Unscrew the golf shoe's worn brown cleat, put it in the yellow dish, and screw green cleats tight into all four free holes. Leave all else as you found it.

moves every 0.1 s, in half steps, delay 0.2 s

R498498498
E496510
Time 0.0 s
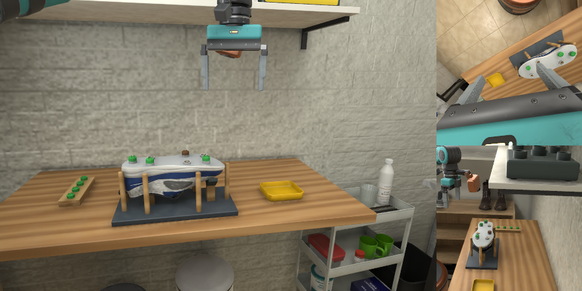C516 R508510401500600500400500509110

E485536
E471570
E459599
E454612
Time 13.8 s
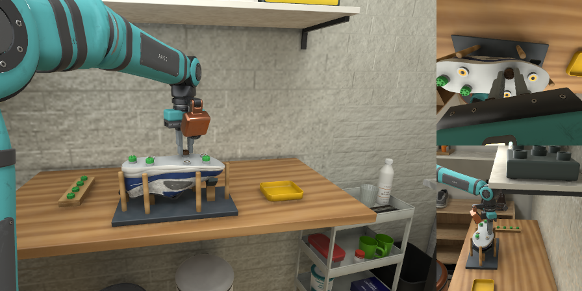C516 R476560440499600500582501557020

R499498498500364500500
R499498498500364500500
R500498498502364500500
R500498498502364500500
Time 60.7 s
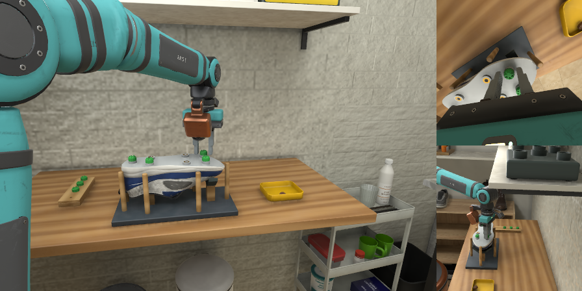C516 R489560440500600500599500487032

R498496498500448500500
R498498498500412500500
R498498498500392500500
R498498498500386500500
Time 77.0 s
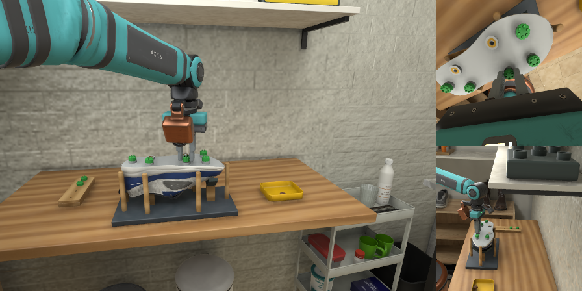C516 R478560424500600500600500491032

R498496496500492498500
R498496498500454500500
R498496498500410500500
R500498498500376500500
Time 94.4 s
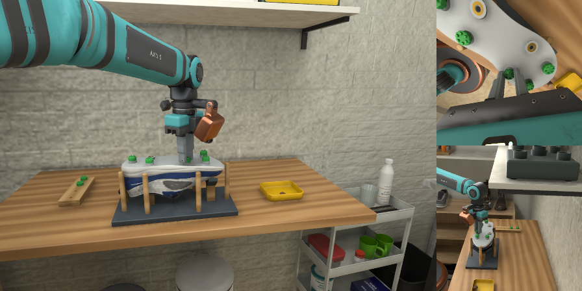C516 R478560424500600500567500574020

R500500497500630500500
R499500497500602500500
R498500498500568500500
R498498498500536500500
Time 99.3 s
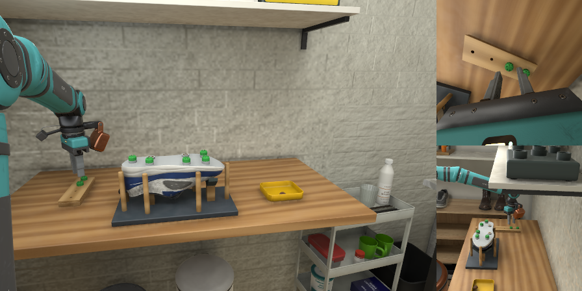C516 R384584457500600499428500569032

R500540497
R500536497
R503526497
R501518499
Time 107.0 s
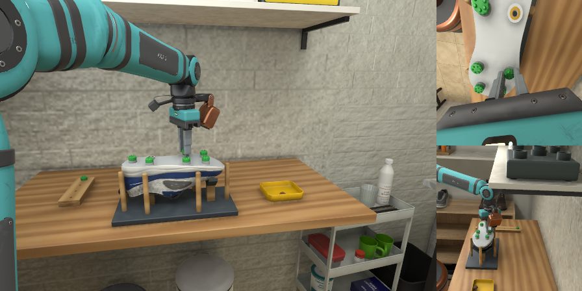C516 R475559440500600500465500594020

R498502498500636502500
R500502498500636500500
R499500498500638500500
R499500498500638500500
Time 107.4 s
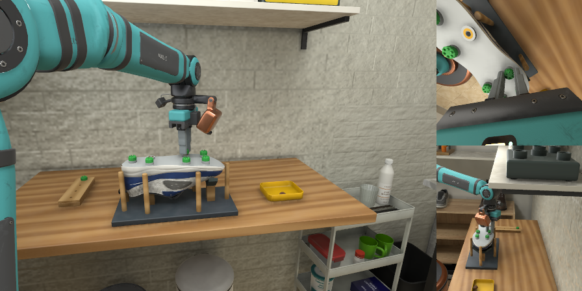C516 R475559440500600500546500589020

R500500497500638500500
R499500497500630500500
R499500497500590500500
R498500498500546500500
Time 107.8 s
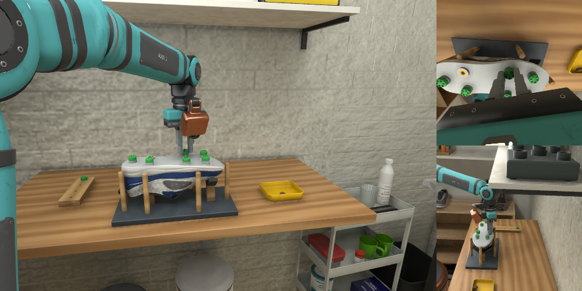C516 R476559440500600500597500525020

hold
hold
hold
R498500496500500500512
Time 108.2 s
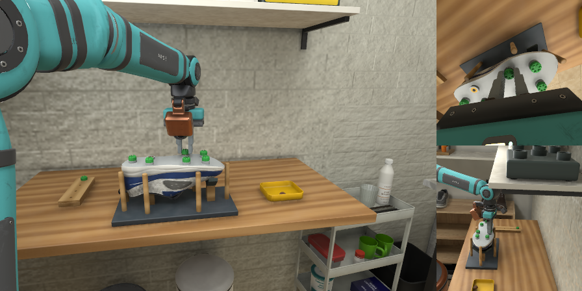C516 R476559440500600500600500496020

hold
hold
hold
R500496498500492500500
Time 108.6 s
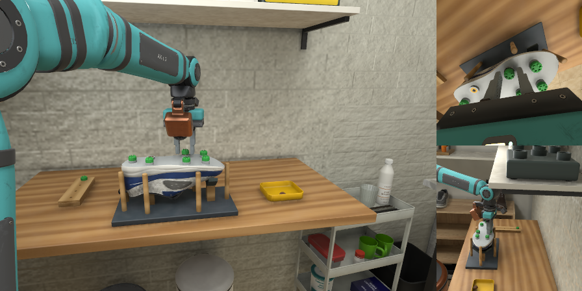C516 R475560440500600500600500496032

R500496500500454500500
R500498500500410500500
R500498498500378500500
R498498498500366500500
R499496497500364500500
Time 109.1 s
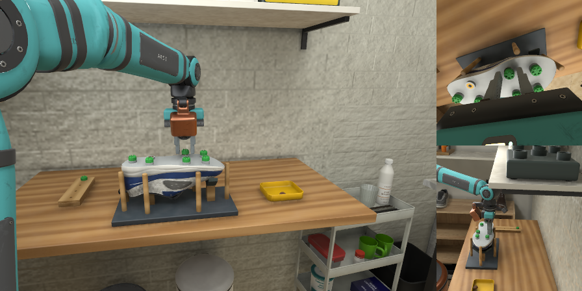C516 R475560440500600500598500519032

R498496499500362500500
R499498499500364500500
R499498498500364500500
R499498498500364500500
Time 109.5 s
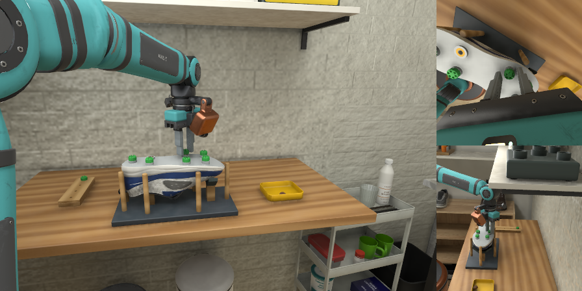C516 R475560440500600500552500585032

R500496498500364500500
R500496498502364500500
R499496498502364501500
R499498497502364501500
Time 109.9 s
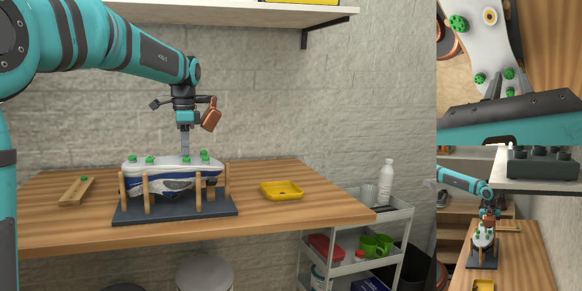C516 R476560440500600499462501592032

R498498499500364500500
R499498498500364500500
R499496498500364500500
R500496498500364500500
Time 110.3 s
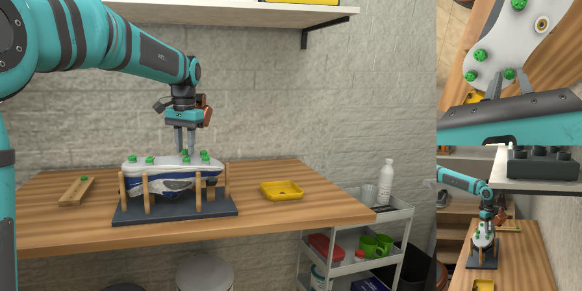C516 R475560440500600500406500534032

R500496498500364500500
R500498498500364500500
R499498497500364500500
R498498499500364500500
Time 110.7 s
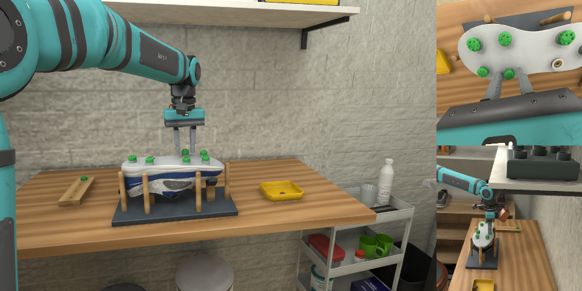C516 R476559440500600500407500462032

R499498499500364500500
R500498500500364500500
R499498498500364500500
R500496498498364500500
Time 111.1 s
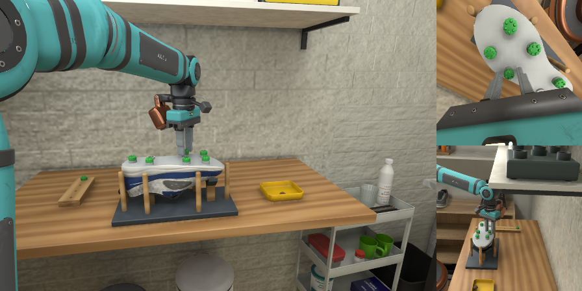C516 R475559440500600500476500403032

R498496498498364500500
R500496500500364500500
R498498499500370500500
R500498497500410500500
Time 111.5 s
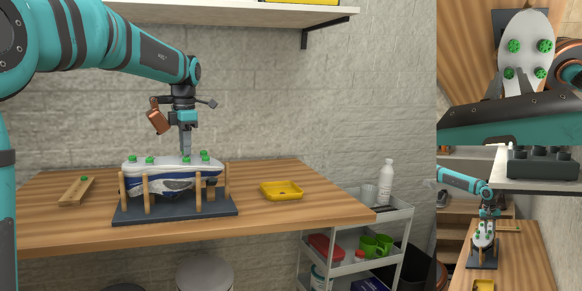C516 R476559440500600500556500417032

R499498498500454500500
hold
R499496498500498500468
hold
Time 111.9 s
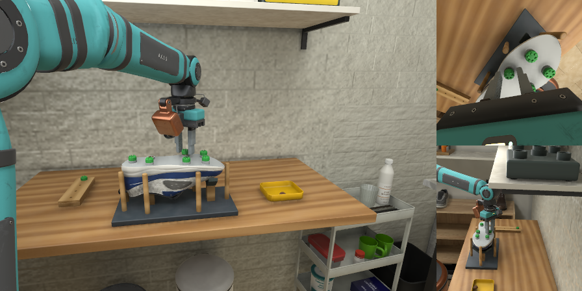C516 R476559440500600500589500454032

hold
hold
R499498498500508500500
R499498498500548500500
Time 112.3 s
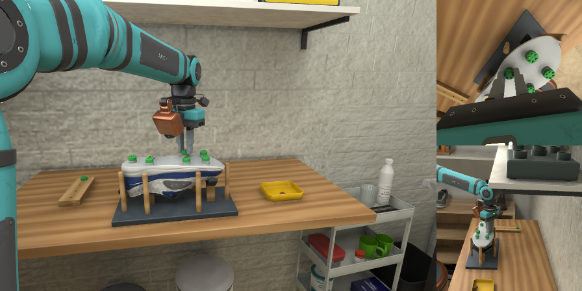C516 R476559441500600500589500455020

R499498498500592500500
R499498498500624500500
R499498498500634500500
R498498499500636500500
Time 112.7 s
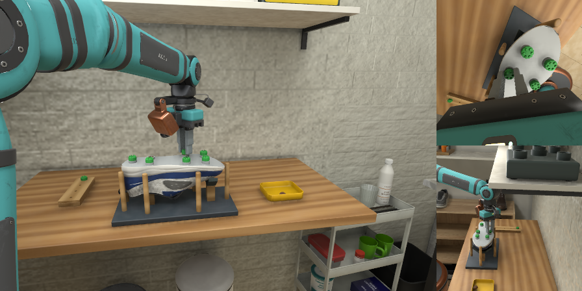C516 R476559440500600500569500428020

R499498497500636500500
R499498498502636500500
R498498498502636500500
R498498498502636502500
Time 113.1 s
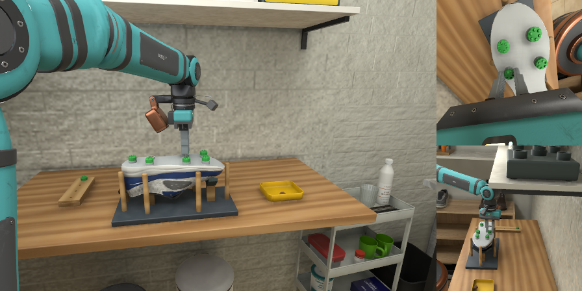C516 R476559440501600499483499402020

R499498498503636501500
R499498498503636501500
R499498499500636500500
R498498499500636500500
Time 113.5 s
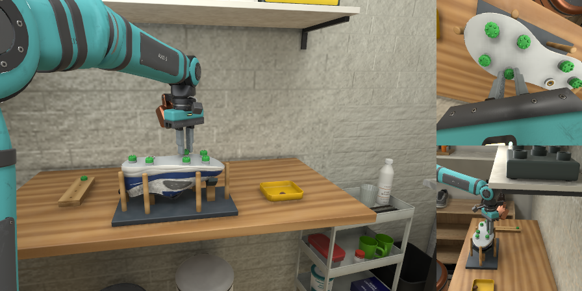C516 R476559440500600500421500438020

R498498499500636500500
R500498500502636500500
R500498500502636500500
R500498500502636499500
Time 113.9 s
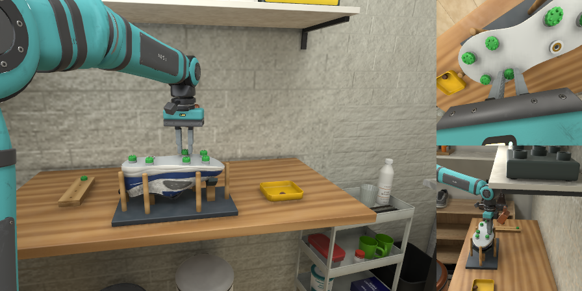C516 R475559440500600499401501517020

R500498500503636501500
R500498500503636500500
R500498500502636501500
R500498500500636500500
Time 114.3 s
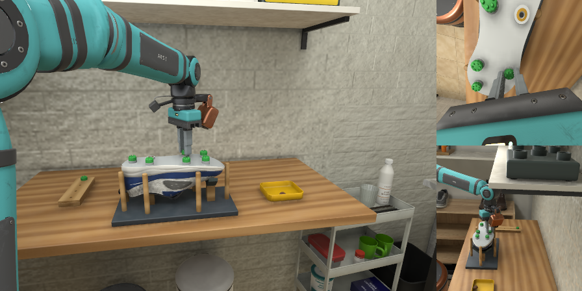C516 R475560440500600499447501585020

R500498500500636500500
R500498498500636500500
R500498498502636500500
R499498498500638500500
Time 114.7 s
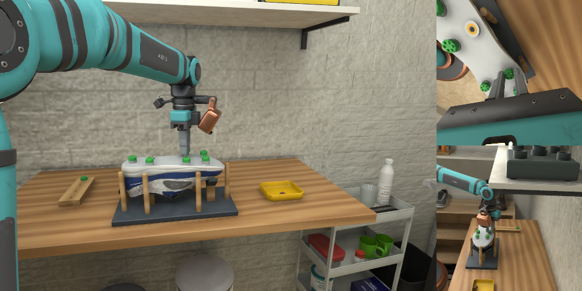C516 R475560440500600500537500593020

R499498498500638500500
R499500499500636500500
R499500497500628500500
R501498498500590500500
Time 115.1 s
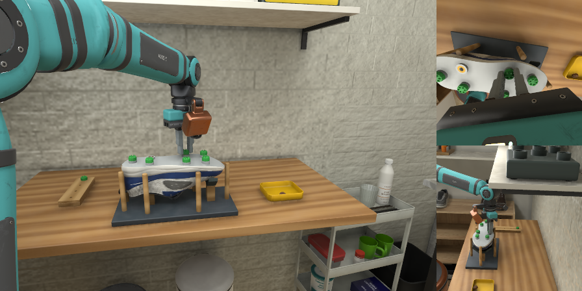C516 R475560440500600500590500544020

hold
hold
hold
hold
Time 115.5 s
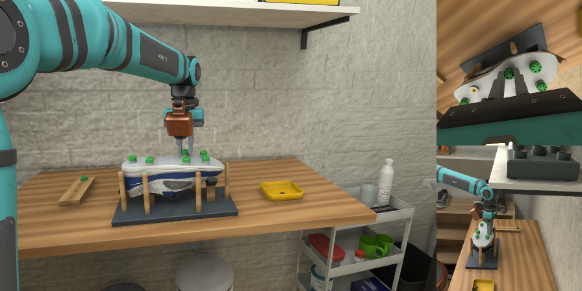C516 R476560440500600499600500496020

R500498498502500500512
hold
hold
R498498498
R498498498500476500500
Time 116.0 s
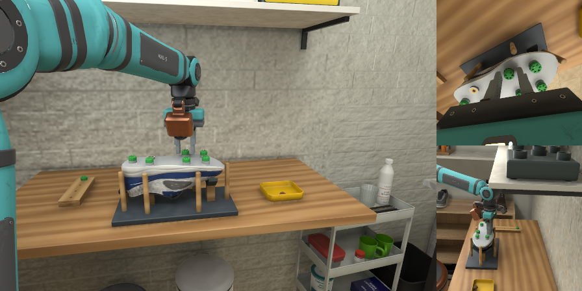C516 R476560440500600500600500495032

R498498498500430500500
R498498498500390500500
R498498498500370500500
R499498498500364500500
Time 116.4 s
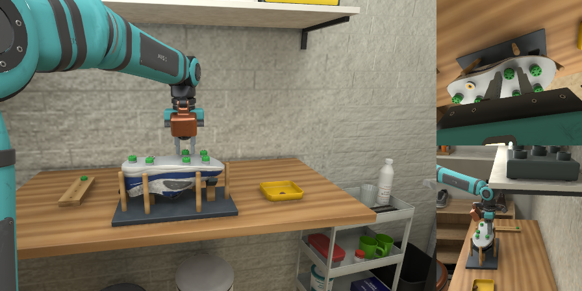C516 R476560440500600500596500529032

R499498497500364500500
R500496497500364500500
R499496498500364500500
R499496498500364500500
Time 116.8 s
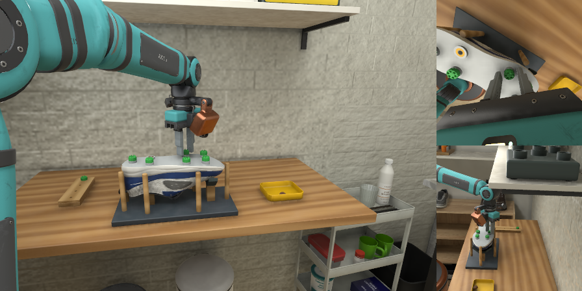C516 R475560440500600500552500585032

R500498498500364500500
R500498498502364500500
R500498498502364500500
R498496499502364501500
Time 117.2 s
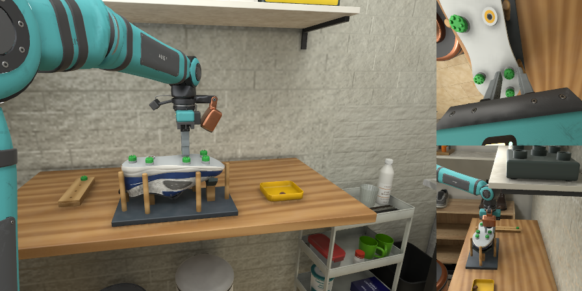C516 R476560440500600499472501596032

R498496499500364500500
R499498499500364500500
R499498498502364499500
R499498498502364499500
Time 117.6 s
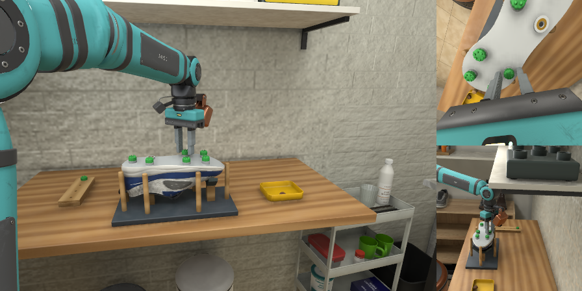C516 R475560441500600499406500534032

R500496498500364500500
R500498498500364500500
R499498498500364500500
R499498497500364500500
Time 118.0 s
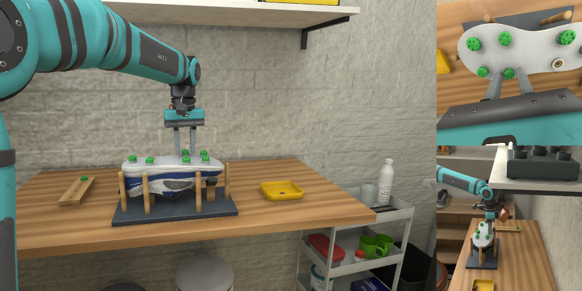C516 R476560441500600500412500453032

R500496497500362500500
R499498498498362501500
R499498498498364501500
R500498498500364500500
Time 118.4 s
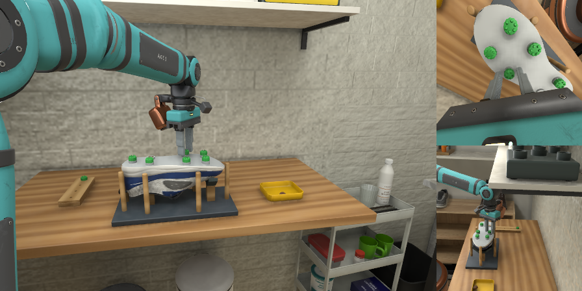C516 R476560440500600500477500403032

R500496498500364500500
R498496498500364500500
R498498499500364500500
R498498499500390500500
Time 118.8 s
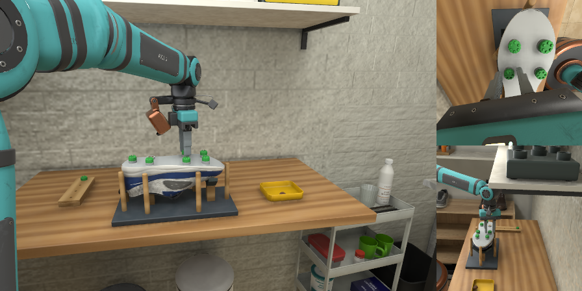C516 R476559440500600500557500418032

R499498499500434500500
hold
hold
R499498498500500500468
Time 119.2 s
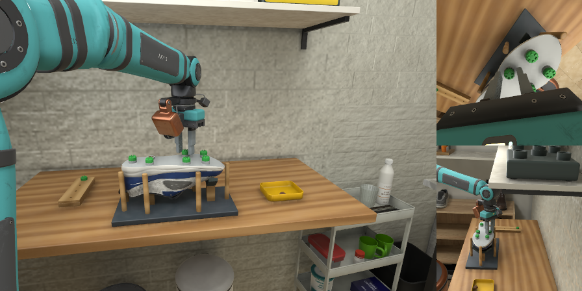C516 R475560440500600500589500454032

hold
hold
hold
R499498498500524500500
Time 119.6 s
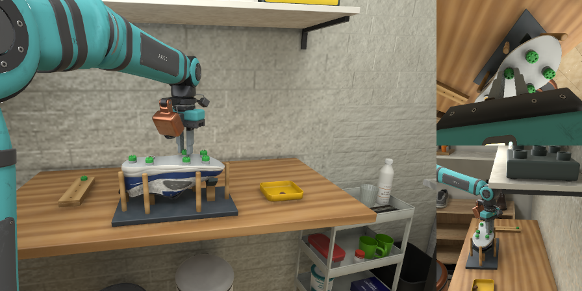C516 R476560440500600500589500455020

R499498498500570500500
R499498498500610500500
R499498498500630500500
R499498499500634500500
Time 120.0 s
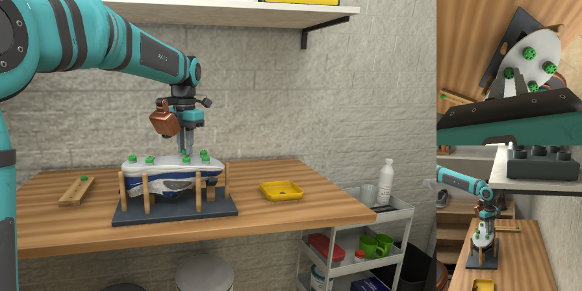C516 R476560440500600500569500428020

R498498499500636500500
R499498497500636500500
R500498498502636500500
R500498498502636500500
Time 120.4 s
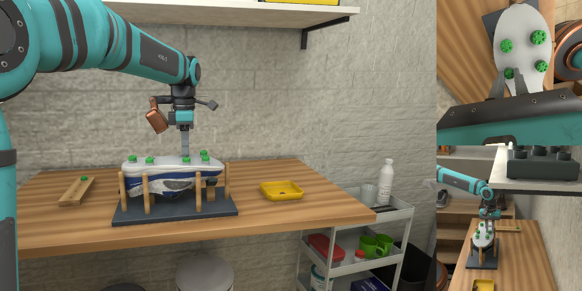C516 R476560440500600499493499400020

R499498498502638499500
R499498498500638500500
R499498498500636500500
R498498499500636500500
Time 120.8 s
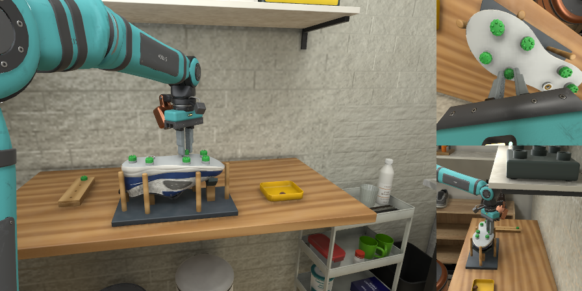C516 R476560440500600500428500431020

R498498499503636499500
R498498500502636500500
R500498498502636500500
R500498498500636500500
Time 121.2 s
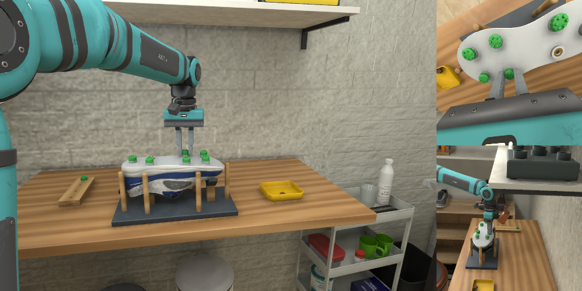C516 R476560440500600500401500517020

R499498498500636500500
R499498498500636500500
R499498499500636500500
R498498499500636500500
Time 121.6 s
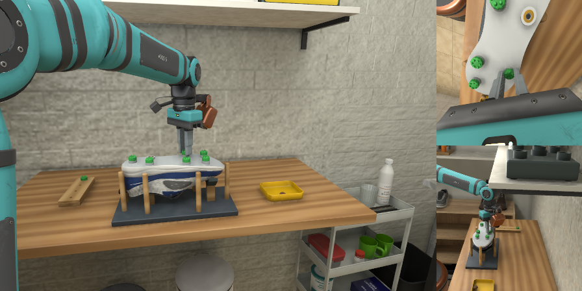C516 R476560440500600500438500579020

R498498499500636500500
R498498498502636500500
R500498498502636500500
R499498498502636499500
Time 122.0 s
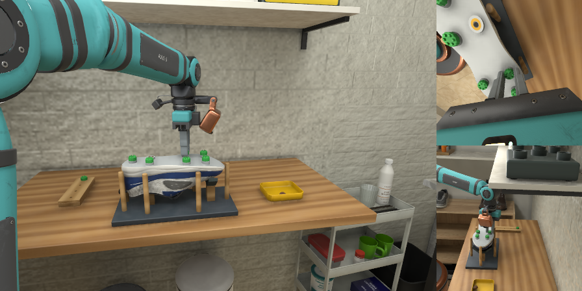C516 R476560440500600499527500596020

R499500498500636500500
R500500500500636500500
R498498499500636500500
R498498499500612500500
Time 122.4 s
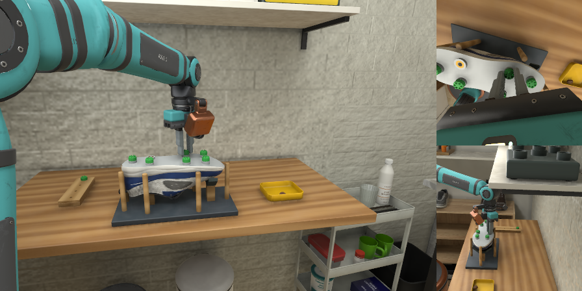C516 R476560440500600500584500554020

R500498500500568500500
hold
hold
R500498498502500498500
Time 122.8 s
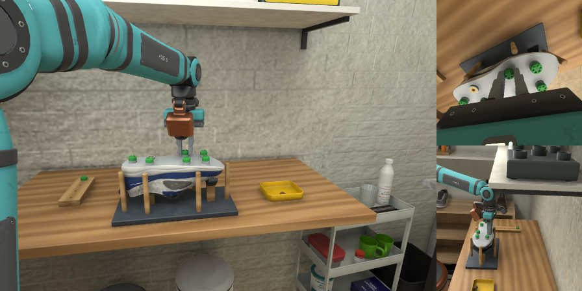C516 R476560440499600499600501496020

hold
hold
hold
R500498498500498498512
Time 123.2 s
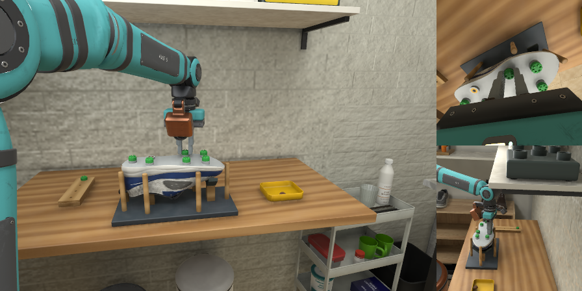C516 R476560440499600500600501495020

hold
hold
R498498498
R498498498502480500500
R498498498500442500500
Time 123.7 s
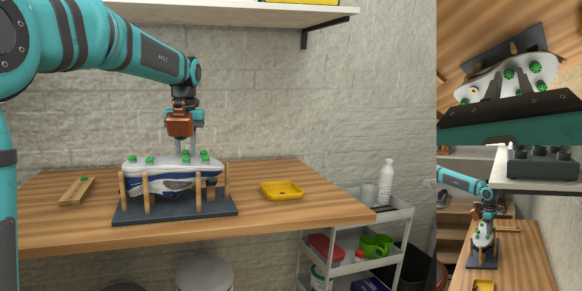C516 R476560440500600500600500496032

R500498498500406500500
R500498498500388500500
R500498500500384500500
R498496499500384500500
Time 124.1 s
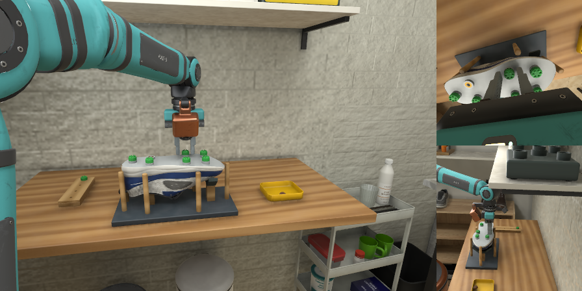C516 R476560440500600500595500532032

R498496499500384500500
R499496499500386500500
R499498498500386500500
R499498498502384499500
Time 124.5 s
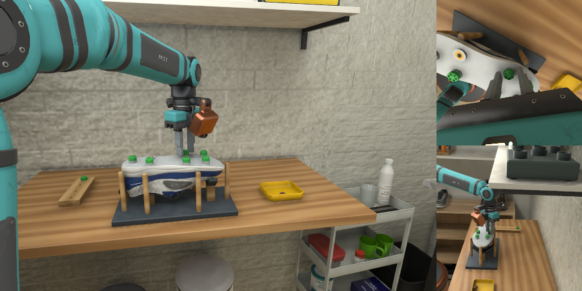C516 R476560441500600499558500582032

R499498498502406499500
R500496496502444500500
R498496498500478500500
R498498498
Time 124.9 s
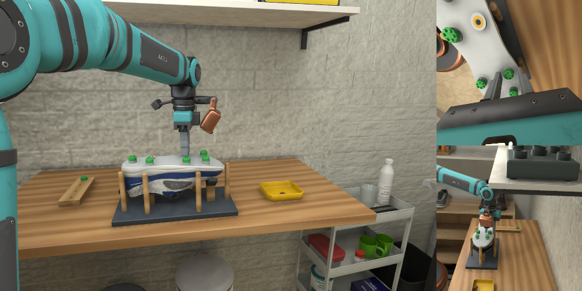C516 R476560441500600500488500599032

R498498498500500500468
hold
hold
hold
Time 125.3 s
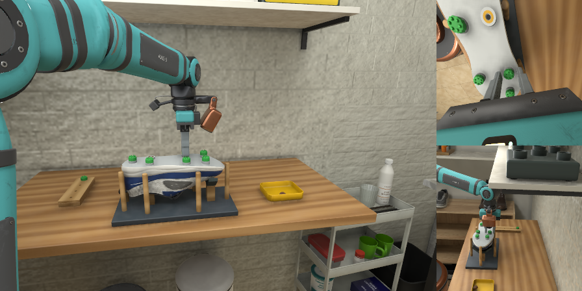C516 R476560440500600500483500599021

R500498498500526500500
R500498498500570500500
R500498498500610500500
R498498498500630500500
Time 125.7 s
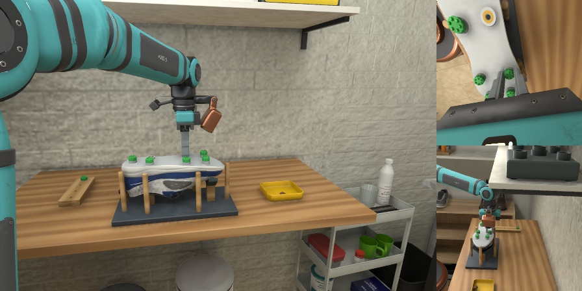C516 R476560440500600500492500600021

R500498498500634500500
R499498498500634500500
R499498498500636500500
R499498499500636500500
